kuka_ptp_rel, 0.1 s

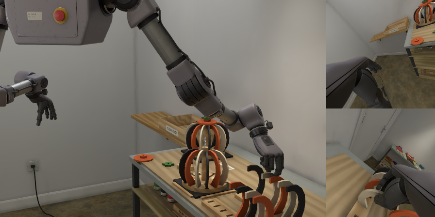R joints 0 34 57 5 -83 126, 241 -665 162, -2 -1 -100, -71 -70 2, 12, tips 15 33 124, 22 60 125, 5 59 126, -11 40 66, -27 38 59. L joints -20 14 117 8 -59 7, 372 324 259, 0 0 -100, -100 0 0, 96, tips 15 12 123, 26 -105 124, 5 -106 125, -16 -106 122, -40 -102 103. Torso joints 789. Base. Camera -1172 -693 697, 93 28 -21, 29 -96 0

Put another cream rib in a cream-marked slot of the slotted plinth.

R: GRIP(4.6)
R: SET_thumb({thumb_x 0.0, thumb_y 2.5, thumb_z 0.1})
R: SET_index({index_x -0.2, index_y -2.0, index_z 0.0})
R: SET_middle({middle_x 0.0, middle_y -2.3, middle_z 0.0})
